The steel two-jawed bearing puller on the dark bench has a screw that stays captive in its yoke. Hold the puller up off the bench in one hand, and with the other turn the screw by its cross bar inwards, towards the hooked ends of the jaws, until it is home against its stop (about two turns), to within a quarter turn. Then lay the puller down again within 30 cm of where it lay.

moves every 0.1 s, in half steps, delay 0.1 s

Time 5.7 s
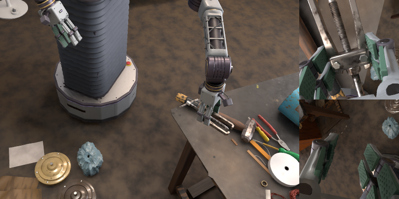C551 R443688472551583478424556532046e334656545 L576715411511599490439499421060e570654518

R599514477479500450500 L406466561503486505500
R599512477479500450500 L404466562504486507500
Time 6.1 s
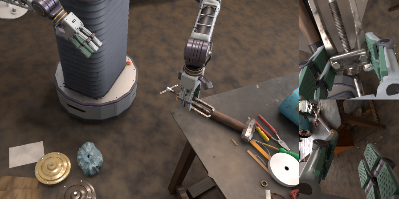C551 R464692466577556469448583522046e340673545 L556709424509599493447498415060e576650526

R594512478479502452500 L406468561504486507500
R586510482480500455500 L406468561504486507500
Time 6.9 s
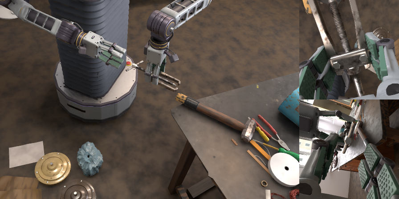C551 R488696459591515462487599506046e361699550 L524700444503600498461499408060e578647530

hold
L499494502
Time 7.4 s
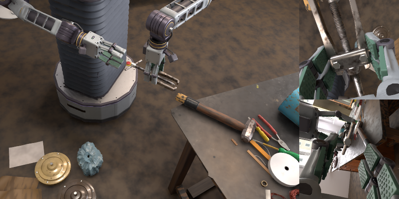C551 R488696459591515461486599506046e361699550 L524700445502600499462500408060e578647530

R500492506 L497488505
R498492507
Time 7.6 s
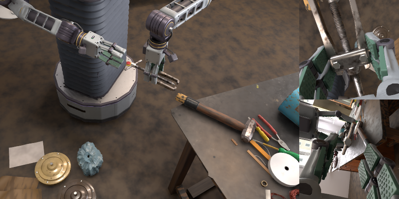C551 R488695460591515461487599506046e361699550 L524700445502600499461500408060e578647530

hold
R499496504
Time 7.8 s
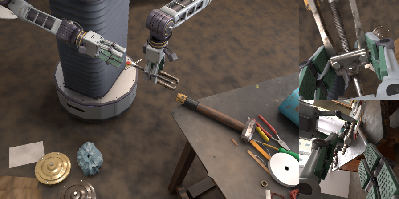C551 R488695460591515461486599506046e361698550 L524699445502600499461500408060e578647530

hold
hold
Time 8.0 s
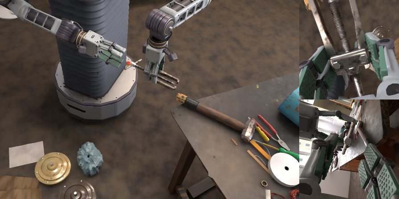C551 R488695460591515461486599506046e361698550 L524699445502600499462500408060e578647530

R506496499
R515496494
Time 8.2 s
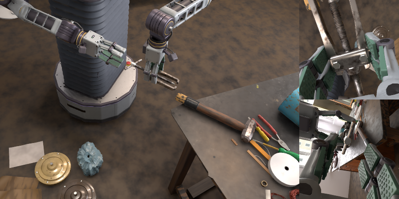C551 R488695460591515461486599506046e361698550 L524699445502600499462500408060e578647530

R528496487
R539498482500498500500
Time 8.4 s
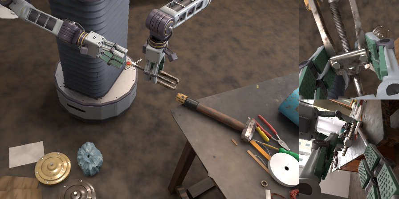C551 R490695459591515462487599506046e363698549 L524699445502600499462500408060e578647530

R545498480
R543502483
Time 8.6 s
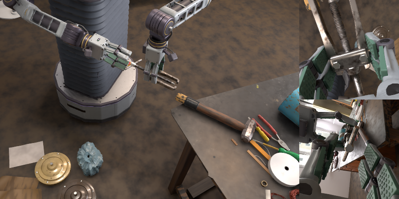C551 R495695456592515463487599506046e368698547 L524699445502600499462500408060e578647530

R536502487
R529500491
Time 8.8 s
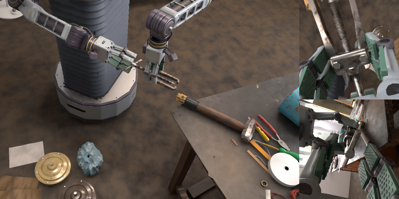C551 R500696454592515463486599506046e374697546 L524700445502600499462500408060e578647530

R517498496
hold
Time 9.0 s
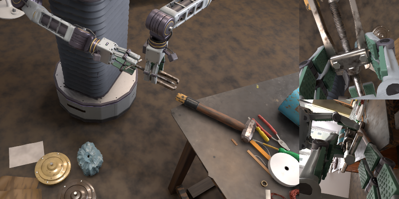C551 R503696452592515463487599506046e378696545 L524699445502600499461500408060e578647530

hold
R499494504498500500460
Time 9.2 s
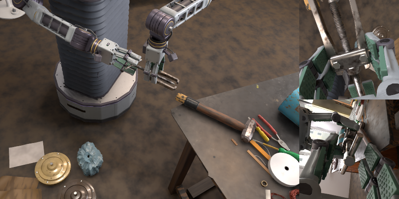C551 R503697452592515462486599506046e379696545 L524699445502600499461500408060e578647530

R499496504500500500460
R499496504500500500460
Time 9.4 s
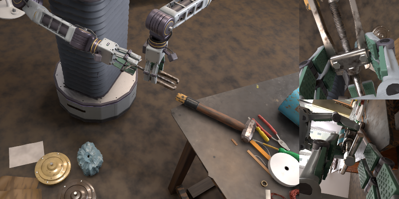C551 R503696452592515462486599505039e379696545 L524699445502600499461500408060e578647530

R499496502500500500468
hold
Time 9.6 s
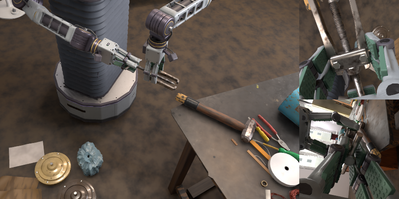C551 R503697452592515462486599506013e379696545 L524699445502600499462500408060e578647530

hold
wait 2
R499496504526506489500
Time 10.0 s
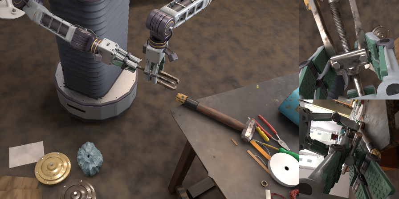C551 R503697452592515463486599506013e379696545 L524699445502600499462500408060e578647530

R499496504554510478500
R499496502569512472500e497484488
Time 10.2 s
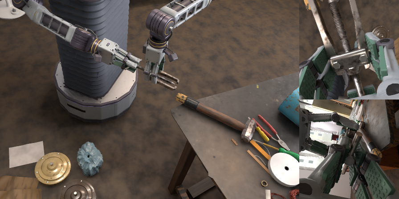C551 R503697452591515462490599513012e379696545 L524699445502600499462500408060e578647530

R499496502573512471500 L499492504498500499500
R499496502575512471500
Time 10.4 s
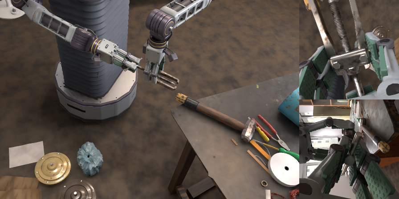C551 R503697452591514462502592538012e378695544 L524699445502600499462500408060e578647530

R499494502577512470500
R499496502579512470500
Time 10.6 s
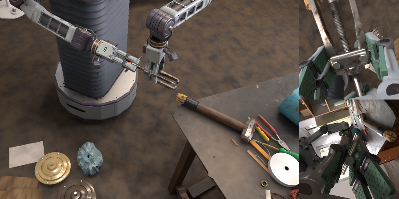C551 R503697452591514462514577562012e377693543 L524699445502600498462499408060e578647530

R497496503579512470500 L497494503
R497496503579514470500
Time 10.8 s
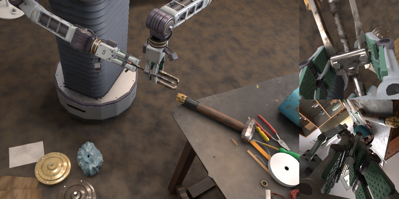C551 R503696452592514462525554581012e376692543 L524699445502600498462499407060e578647530

R499496502579514470500
R499496504579512470500
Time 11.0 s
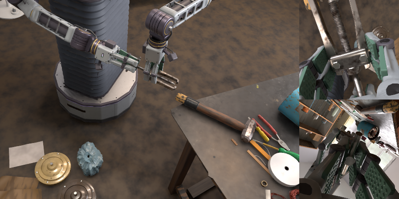C551 R503697452591514462534525591012e375690542 L523699445502600498462499408060e578647530

R499496504581512469500
R499496504585512468500
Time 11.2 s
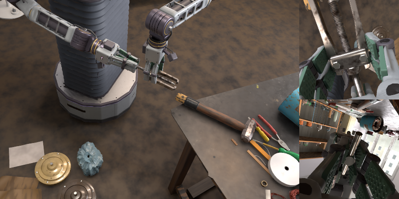C551 R503697452591514462539493592012e374689541 L523699445502600498462499408060e578647530

R499494502587514468500
R499496502590514465500
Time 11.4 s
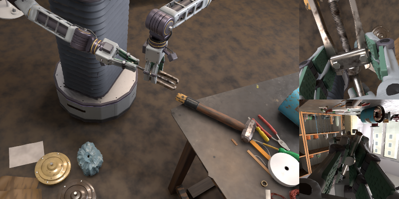C551 R503697452592514462540460582012e373686540 L524699445502600498462499408060e578647530

R499496502594514464500
R499496504596516463500
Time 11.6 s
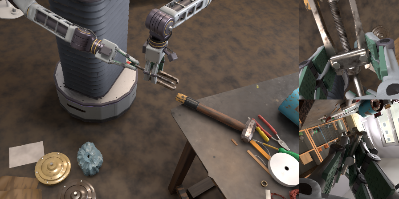C551 R503697452591514462536430562012e373684539 L524699445502600498462499408060e578647530

R499494504600516462500
R499494502601516460500
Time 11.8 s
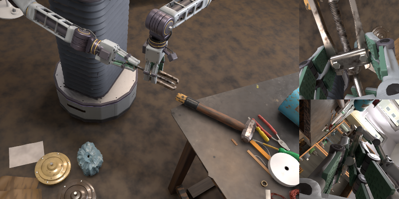C551 R503697452591514462527409531012e372681538 L523699445502600498462499408060e578647530

R499496502601516460500
R499496502601516460500
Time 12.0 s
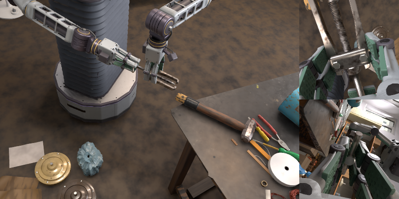C551 R503697452591514462512401493012e372678537 L524699445502600498462499408060e578647530

R497496503601516460500
R497494503601516460500
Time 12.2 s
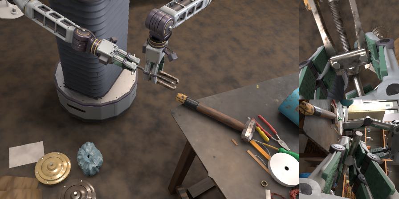C551 R503697452591514462495410456012e371675536 L524699445503600498462499408060e578647530

R497494503601516460500
R499494502601516460500
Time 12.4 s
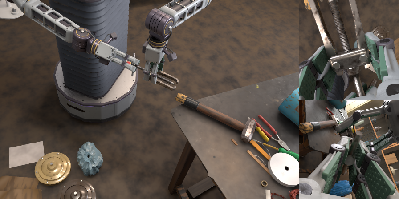C551 R503697452591514462479435427012e371673535 L523699445502600498462499408060e578647530

R499496502601514460500
R497496503601514460500
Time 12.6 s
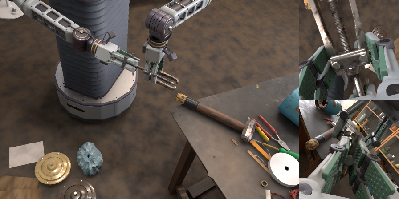C551 R503697452591514462467471410012e371671534 L523699445502600498462499408060e578647530

R497494503601516460500
R497494505601516460500
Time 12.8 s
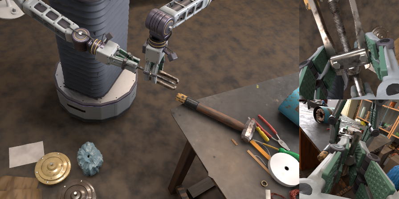C551 R503697452591514462461512409012e371668534 L523699445502600498462499407060e578647530

R497494503601516460500
R497494503601516460500
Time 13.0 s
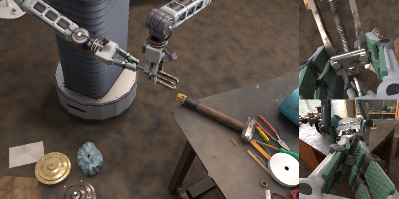C551 R503697452591514462460550423012e371666533 L523699445502600498462499408060e578647530

R497494503601516460500
R497496503595514461500
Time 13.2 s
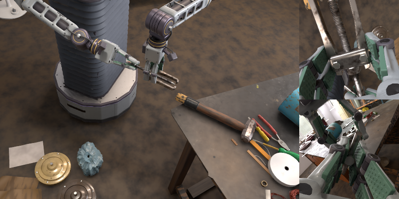C551 R503697452591514462467581451012e372664533 L523699445502600498462499407060e578647530

R497496503575510469500
R497494503550508479534
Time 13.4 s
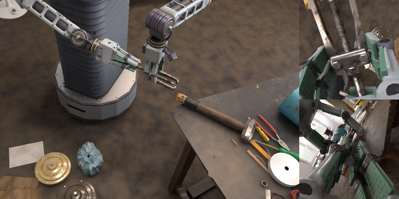C551 R503697452591514462479597485012e372661532 L523699445502600498462499407060e578647530

R497494503524504490500
hold
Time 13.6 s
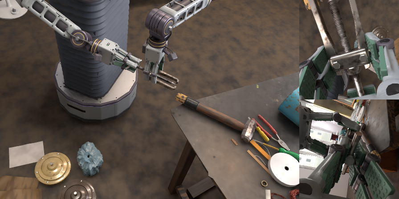C551 R503697452591514462487599506016e373660532 L523699445502600498462499407060e578647530

R500498506500498500500
hold
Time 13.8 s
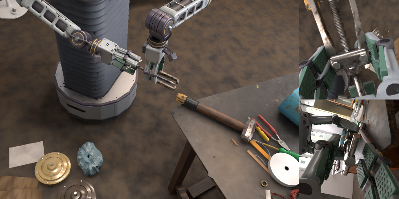C551 R503696452591514462489599509045e373659532 L524699445503600498461499408060e578647530

R499496504
R493494506
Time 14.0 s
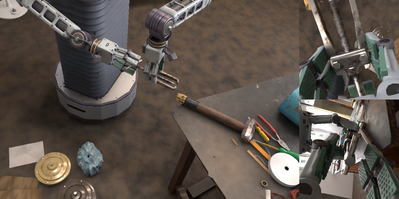C551 R503697452592514462488599509046e373659532 L524699445503600498461499408060e578647530

R476492512
R458490521494500501500
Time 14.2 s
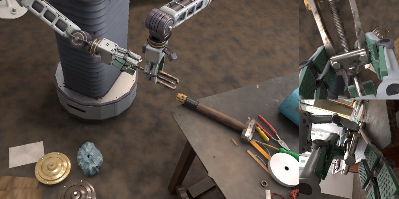C551 R503696452592514462488599509046e372659532 L524699445503600498461499408060e578647530

R450490523483498506500 L499492502500500500500
R458492521463494516500
